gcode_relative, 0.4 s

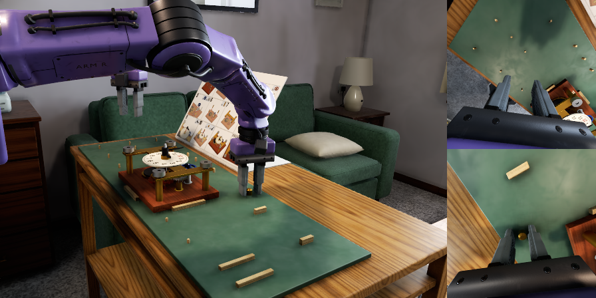R 618 -153 820, 0 0 -100, -97 26 0, 27. L 469 242 947, 0 0 -100, 58 -82 0, 40. Base. Camera 109 -820 1179, 52 80 -30, 84 -54 3

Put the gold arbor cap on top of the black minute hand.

T1 G91 G1 X-0.2 Y0.3 Z-0.2 A0.0 B0.1 C0.5 S0.1
